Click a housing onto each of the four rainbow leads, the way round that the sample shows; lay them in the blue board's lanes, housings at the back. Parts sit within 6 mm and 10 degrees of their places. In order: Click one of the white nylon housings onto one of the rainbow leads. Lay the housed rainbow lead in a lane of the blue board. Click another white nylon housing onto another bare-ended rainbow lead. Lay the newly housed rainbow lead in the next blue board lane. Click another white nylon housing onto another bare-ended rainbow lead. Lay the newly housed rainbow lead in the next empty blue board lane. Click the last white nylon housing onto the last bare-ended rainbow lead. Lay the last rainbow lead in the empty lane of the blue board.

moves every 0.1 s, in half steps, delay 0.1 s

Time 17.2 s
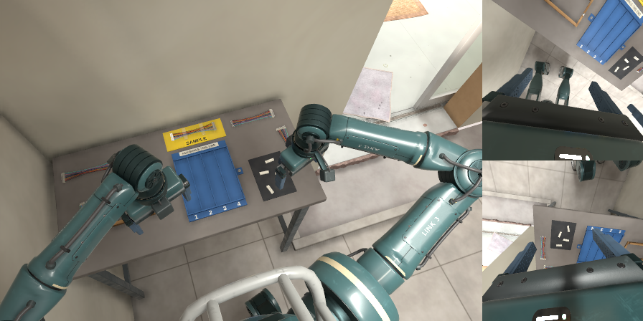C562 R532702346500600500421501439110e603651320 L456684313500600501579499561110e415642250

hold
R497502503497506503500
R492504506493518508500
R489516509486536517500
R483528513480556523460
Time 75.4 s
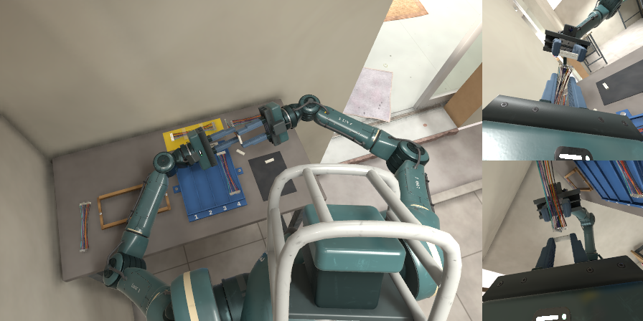C562 R497715377410507458531579447029e608712358 L493721386590493542531579447022e424732291

hold
R500502504494502496500
R500504508488504493500
R501506510485504489500
R501506510486504491500
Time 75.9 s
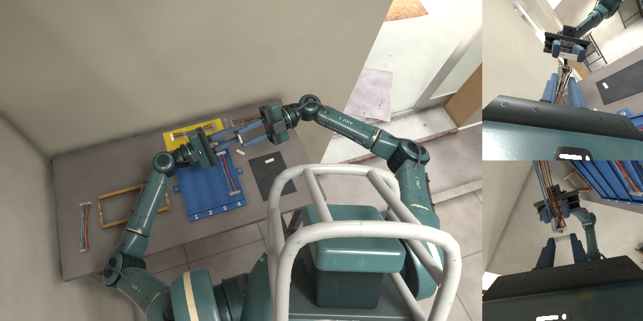C562 R497716378409508459533575442029e609712359 L493721386590493542531579447022e424732291

R499506510492502494500
R498506508
R498502504
R500502502
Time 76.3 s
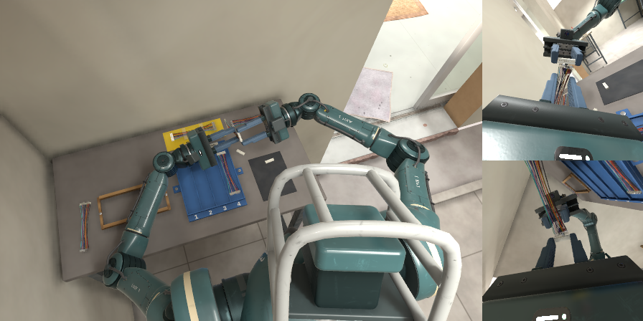C562 R497717380409509459535571438029e608711359 L493721386590493542531579447022e424732291

hold
R498502500
R498502500504500502500
R500504500508500504500
R500504502510500505500
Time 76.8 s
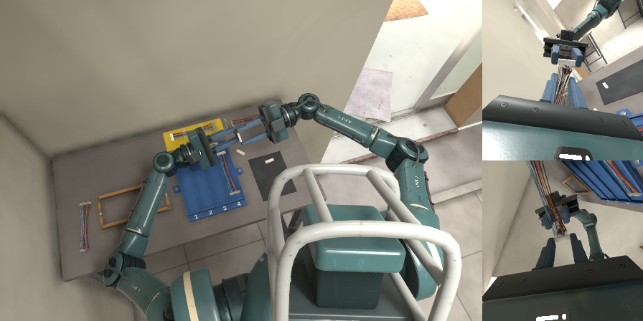C562 R497718380409509459534573441029e608712359 L493721386590493543531579447022e424732291

R500502504510500503500
hold
hold
R500500500
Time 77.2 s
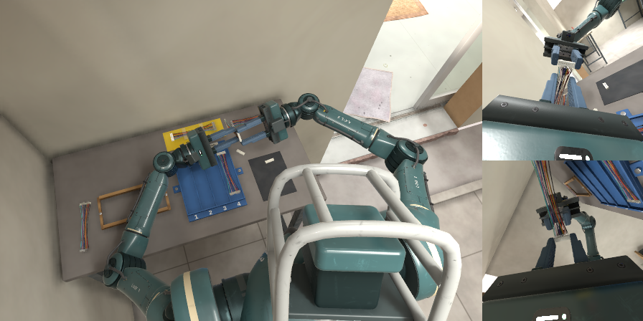C562 R497718380409510460533576444029e607712359 L493721386590493542531579447022e424732291

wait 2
R500504502
R498506506502502500500
R501508510502504498500 L502496498502502500500
R501508510500504498500 L506492494
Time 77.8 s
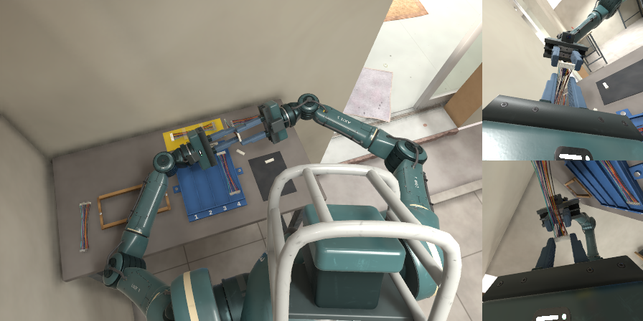C562 R497719381409510460533576444029e607712359 L493721387590493543531579447022e424732291

R503510512500506498500 L510488492502504498500
R503512514 L511488489502506498500
L511486489
R501510514
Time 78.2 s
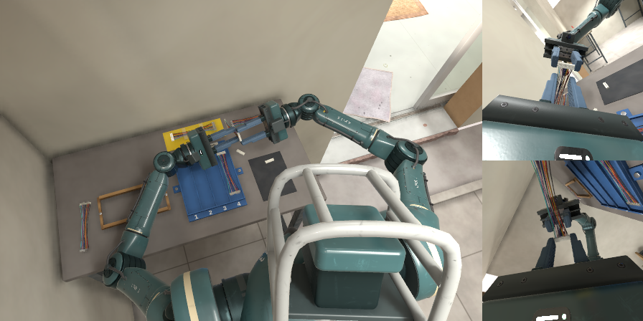C562 R497719381409509461532576444030e607712359 L494721387590494543531579447022e424732291

hold
hold
R498506506502504496500 L504494494502504498500
R498502500502502496500 L498500498502502498500
R498500498 L496502498500500498500
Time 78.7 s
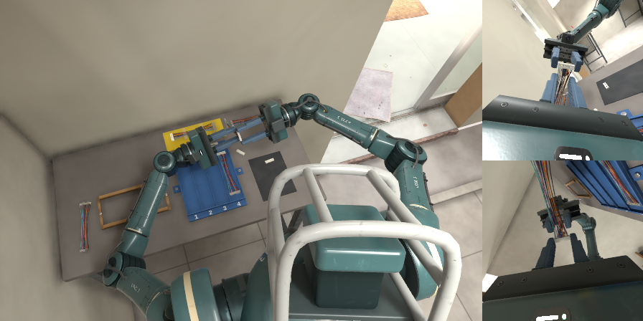C562 R497719381409510461532576444029e607712359 L494721387590494543531579447022e424732291

hold
R500498498
L498502502
hold
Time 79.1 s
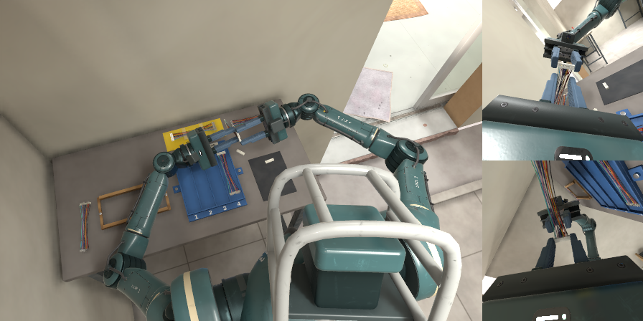C562 R496719381408511462533576444029e608712359 L493721386590493543531579447022e424732290

hold
R500498498498498500516
hold
hold
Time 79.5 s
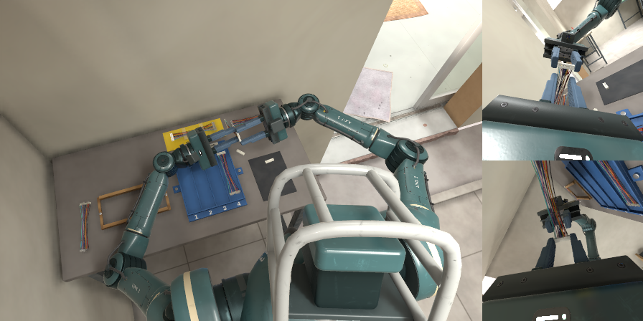C562 R496719381409511461533576444035e607712359 L493721387590493543531579447022e424732291

hold
R504500502
R520496501 L490502497
R540490500502500498500 L476506495492500502500
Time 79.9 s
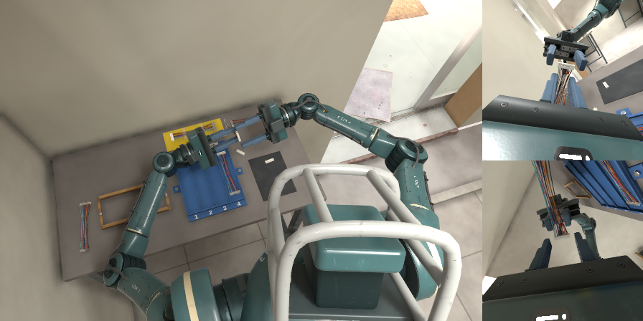C562 R497718381409511461533576444045e609711359 L493721387590493543531579447022e424732290

R558488497507500486500 L459510490466504506500
R566490495513500471500 L449510485438508509500e440428501
R562496495516500463500 L449510485423504512500e436410507
R550500493516500463500 L455510486419500516500
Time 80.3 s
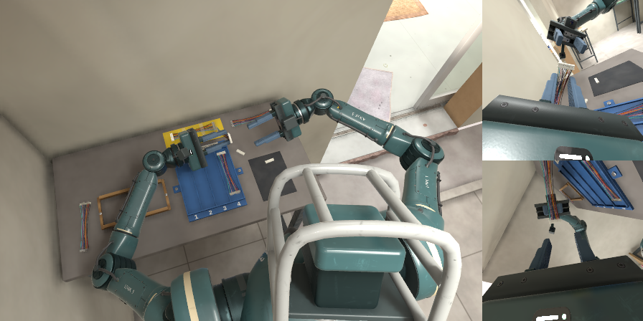C562 R507716381410522462541575447045e617705358 L486723385591505541527566430022e417725289

R540502494516500463500 L461508486417494518500
R534504494516500463500 L463508486417488518500
R532504494516498461500 L469512482415484518500
R532504492516498461500 L471514481415480520500
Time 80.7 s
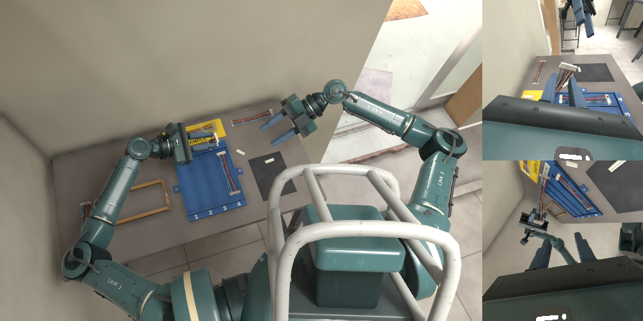C562 R518716380421552467562566456045e623691357 L476725381586541531527514405009e408705293

R530504494514500465500 L469506490425474522500e497436528
R518504497509500478500 L484504493453482514500e499454518
Le500484506
R498500500 L500502500
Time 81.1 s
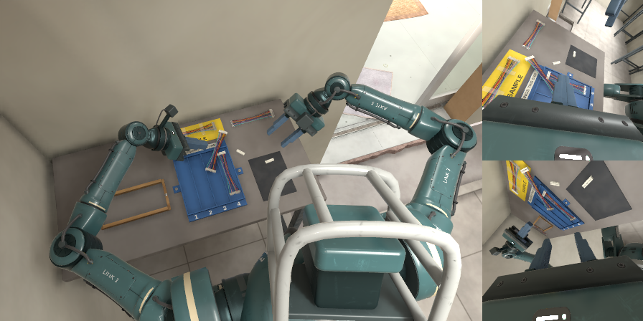C562 R522717379434570472574555462045e623686358 L472726379577561520541478411000e407696296

hold
R500500500500500500500 L500500500500500500500
L504498504492496506500
L511496511485492515500
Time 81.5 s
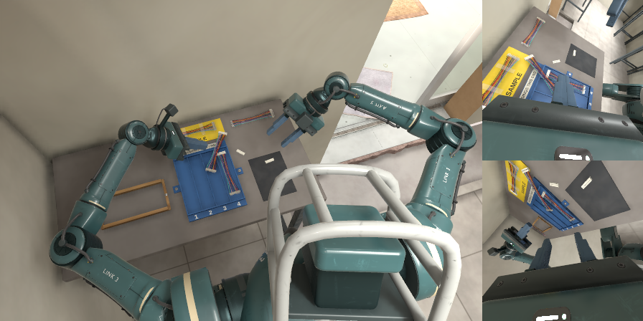C562 R522717379434570472574555462045e623686358 L471726379576561520541477412000e408695297

L519500519469482528500
L521508525456472542538
L521514529453466552500
Re500498500 L520518531455460556500e578432584
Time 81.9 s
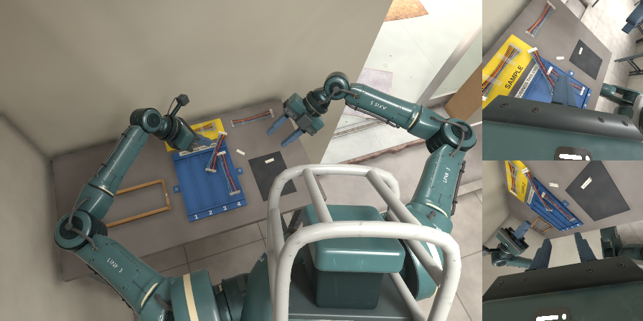C562 R522717379434570472574555462045e623686358 L475726384558581512560468426003e416685310

L520522533459456558500e594436581
L518522537465454558500
L516528543473456555500
L513534549479460553500
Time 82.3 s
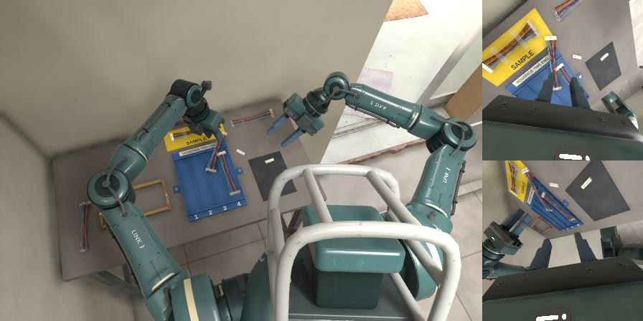C562 R522717379434570472574555462045e623686358 L479731391519598497589482458038e438675327

L508532546486472539500
L504526538495486518500
L499518524500496506500
L499510510
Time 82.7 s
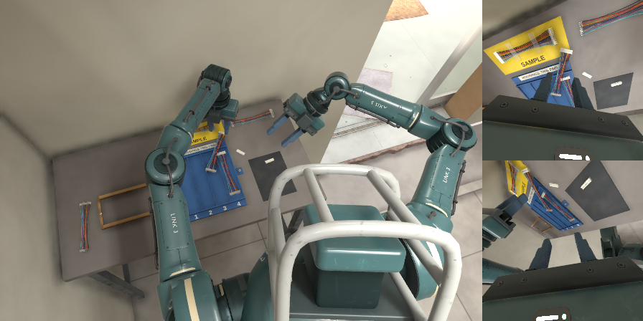C562 R522717379434570472574555462045e623686358 L481737400498599490597500476038e458678334

hold
hold
L500502500
L502512500
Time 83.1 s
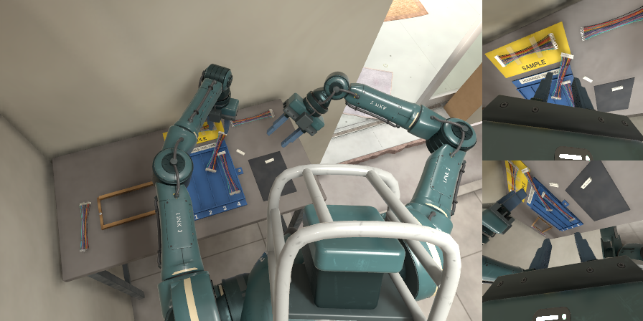C562 R522717379434570472574555462045e623686358 L481738400497599490597500475038e459679334

L502526500
L502542498502500500500
L502552498
L502546498502500500500
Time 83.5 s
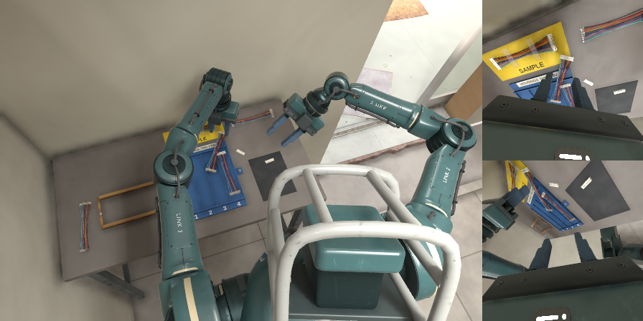C562 R522717379434570472574555462045e623686358 L481744400497600491597501475038e458683334

L504536500
L502524500
L500516500
L500510500
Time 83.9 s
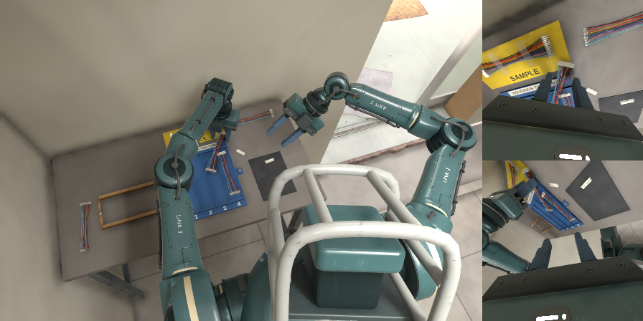C562 R522717379434570472574555462045e623686358 L481751400497600491597501475038e459686334

L500508500
hold
hold
hold
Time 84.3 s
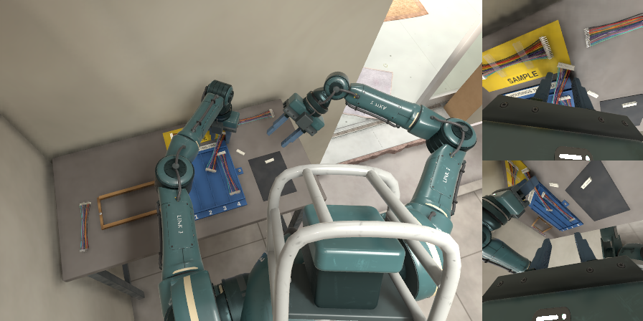C562 R522717379434570472574555462045e623686358 L481753400497600492597501475038e459687334

L500500500
L500502500
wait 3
L500500500500500500462
hold
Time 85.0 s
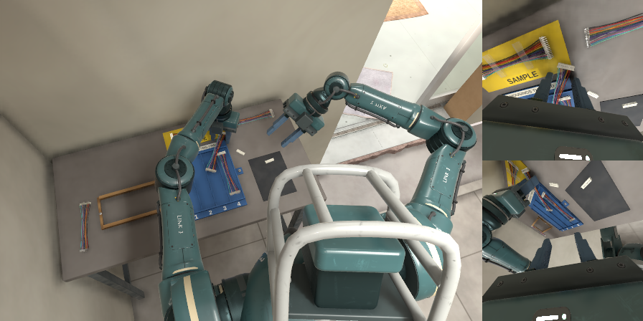C562 R522717379434570472574555462045e623686358 L481753400497600492597501475038e459687334

hold
hold
hold
hold
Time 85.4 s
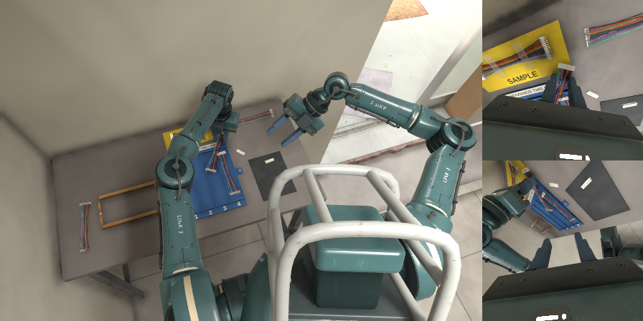C562 R522717379434570472574555462045e623686358 L481753400497600492597501475022e459687334

L500494500
L500482500e498482500
L498458496
L497432490500496500500
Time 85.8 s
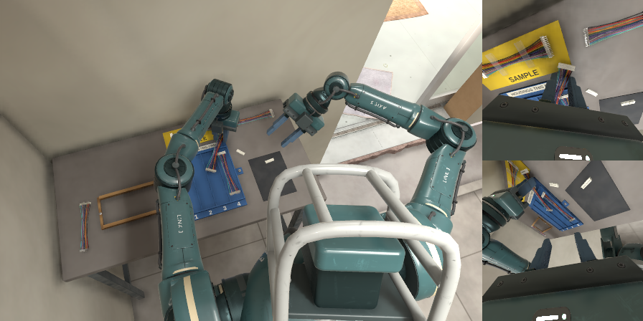C562 R522717379434570472574555462045e623686358 L481750400497600492597501475022e459685334

L491414470494480498500
L481412441488456497500
L472436417482438497500e414458468
L469482405478430499500e414476462
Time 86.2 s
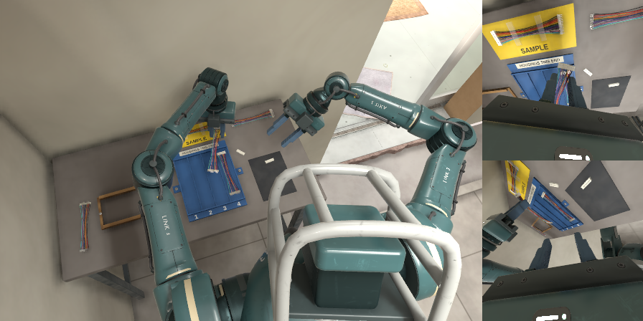C562 R522717379434570472574555462045e623686358 L478732389502599485600498502022e444674330

L476522421480442501500e434500469
L488538453488468501500
L497534480
L500518496498498500500
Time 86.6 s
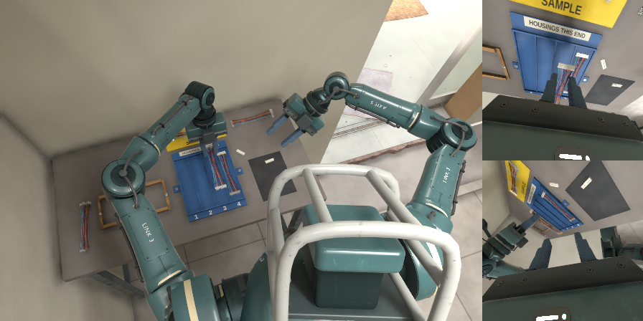C562 R522717379434570472574555462045e623686358 L475738378507597477596500529022e435675325

hold
L500500500
hold
L500506500
L498518500502500500500
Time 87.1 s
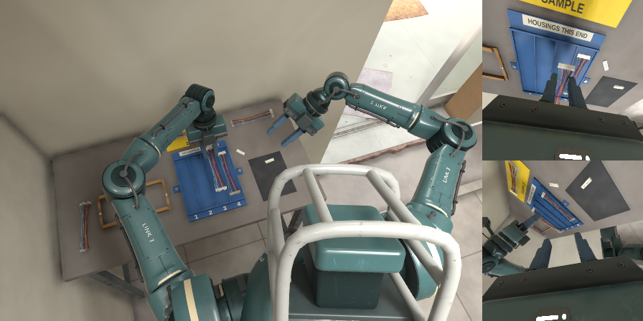C562 R522717379434570472574555462045e623686358 L475738378507597477596500529022e435675325

L498534498504500500500
L498546496504500500500
L496546496504500500500
L498540498
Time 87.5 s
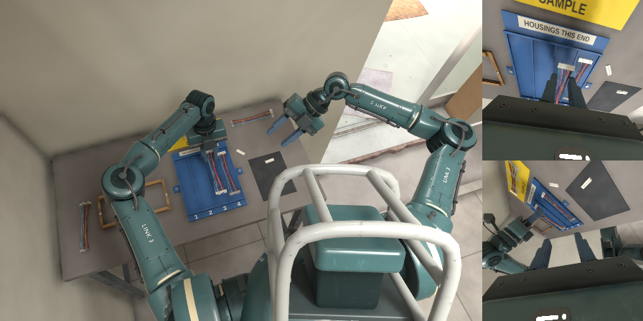C562 R522717379434570472574555462045e623686358 L474746378507598479596499529022e433680325

L498528500
L500518500
L500510500
L500506500
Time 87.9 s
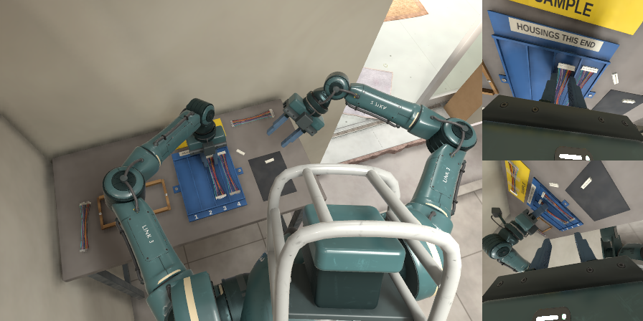C562 R522717379434570472574555462045e623685358 L474751377507598480596499529022e433682325

hold
hold
L500502500500500502510
hold
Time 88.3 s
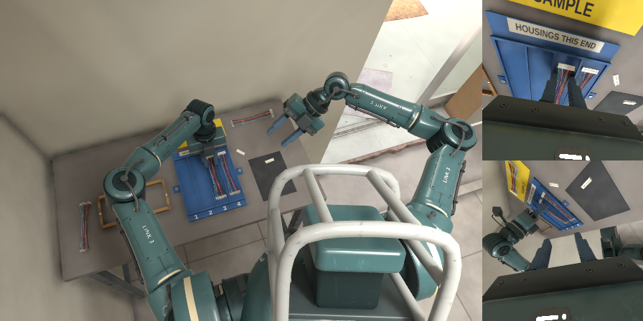C562 R522717379434570472574555462045e623685358 L474752377507598480596499529022e434682325

hold
hold
L502500500
L502488500
L502472502
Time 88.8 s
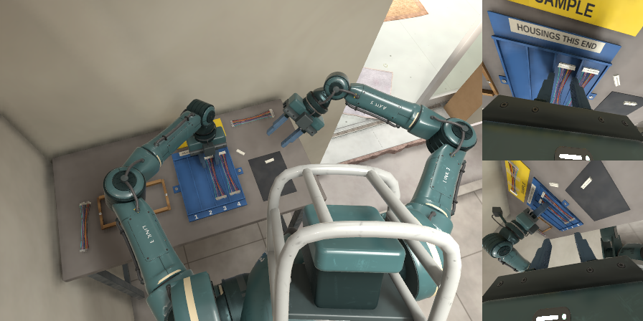C562 R522717379434570472574555462045e623686358 L474751377506598480596500529032e434682325

L500454502e496470494
L500446500
L500450500
L500460500
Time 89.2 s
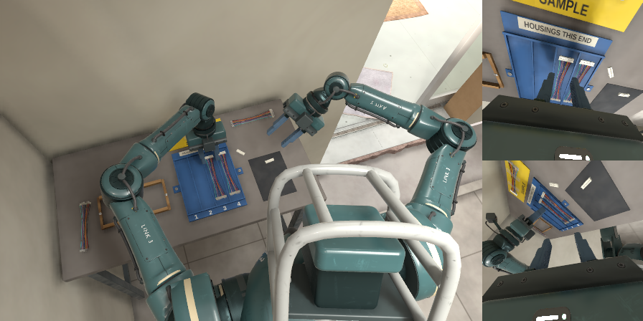C562 R522717379434570472574555462045e623686358 L474742378506598480596500529032e433676324

L500478500
hold
hold
hold
L500500500 B500496496
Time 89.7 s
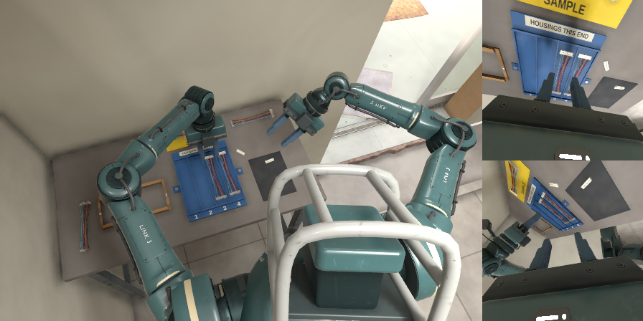C562 R522717379434570472574555462045e623686358 L474738377506598480596500529032e433675324

B501488488
B502479480
L504500502500500500500 B502473474
B502469471
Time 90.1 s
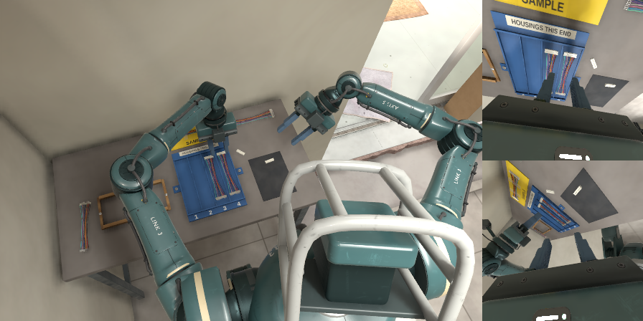C562 R535717382433570475572555458045e635686356 L487738383505598480597500524032e443675332

B502468469
B502471471
B501476476
B501482483
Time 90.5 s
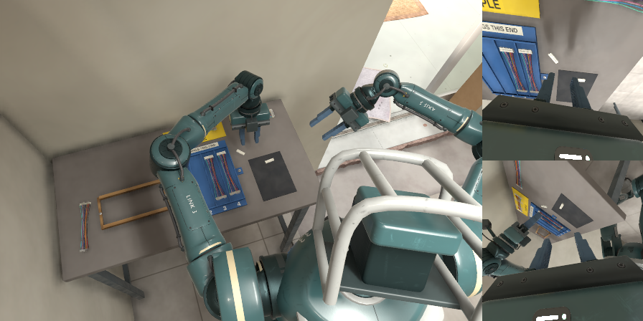C562 R557717385431569481568555452045e654686351 L509738390504598479599500516032e461675343

B501490490
hold
hold
hold
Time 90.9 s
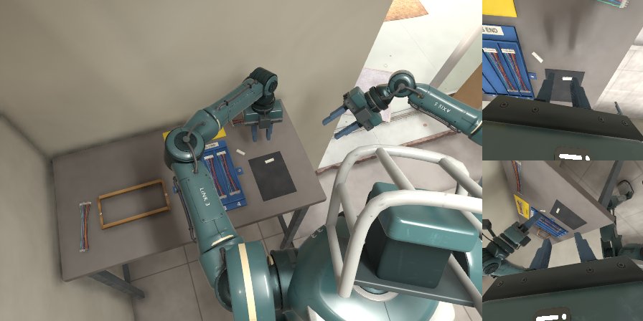C562 R561717386430570482568555451045e658686350 L514738392503598479599500514032e465675345

hold
hold
hold
R502498500 L500498500500498500500
R511494494501500496500 L498494500500490502500
